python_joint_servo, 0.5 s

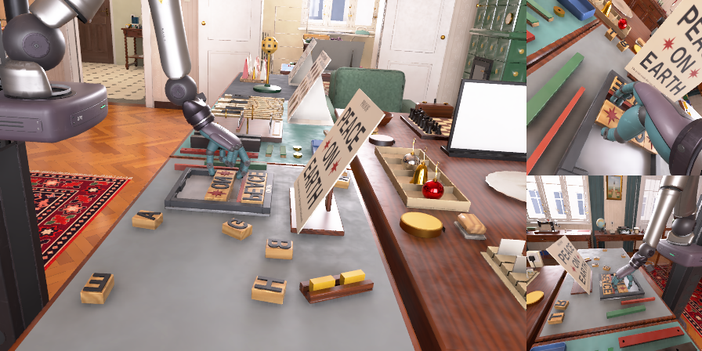R joints -32 46 -9 126 24 -26 4, 449 136 34, -1 0 -100, 100 -1 -1, 57, tips 16 10 125, 24 82 125, 6 82 125, -10 41 58, -22 41 53. Torso joints 727. Base. Camera 579 -901 434, -3 93 -36, 100 5 5
arm.servo_j([-0.561, 0.799, -0.157, 2.198, 0.414, -0.453, 0.069])
arm.gripper.move(0.057)
arm.move_thumb(0.016, 0.010, 0.125)
arm.move_index(0.024, 0.082, 0.125)
arm.move_middle(0.006, 0.082, 0.125)
arm.move_ring(-0.010, 0.041, 0.058)
arm.move_little(-0.022, 0.041, 0.053)
torso.move(0.727)
base.move(0.000, 0.000, 0.000)

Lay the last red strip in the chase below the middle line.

arm.servo_j([-0.499, 0.651, -0.122, 2.250, 0.256, -0.380, 0.012])
arm.gripper.move(0.033)
arm.move_thumb(0.015, 0.023, 0.125)
arm.move_index(0.024, 0.070, 0.125)
arm.move_middle(0.006, 0.070, 0.125)
arm.move_ring(-0.010, 0.040, 0.066)
arm.move_little(-0.021, 0.039, 0.059)
